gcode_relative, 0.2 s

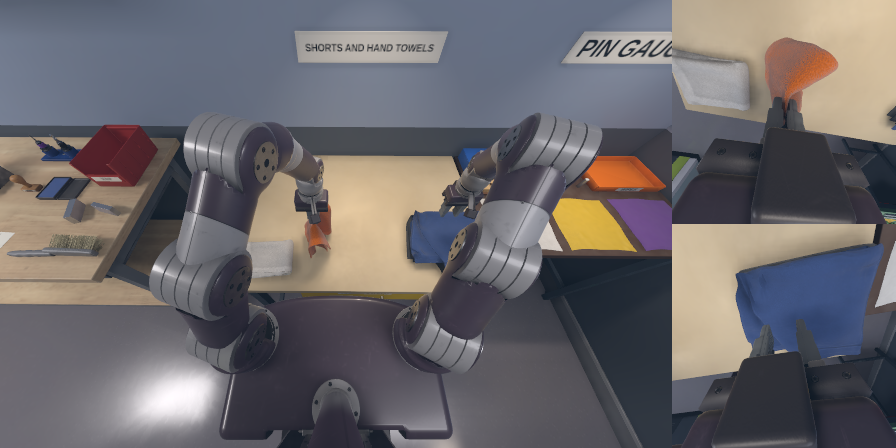R 451 -388 969, 7 -4 -100, 1 -100 4, 34. L 418 71 978, 1 2 -100, 0 -100 -2, 8. Base. Head 0 58. Camera 12 -2 1596, 53 0 -85, 0 -100 0

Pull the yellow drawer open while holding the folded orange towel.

T1 G91 G1 X-0.2 Y0.3 Z0.2
T2 G91 G1 X-1.2 Y8.9 Z13.4 A-1.0 B0.0 C0.2 S4.3
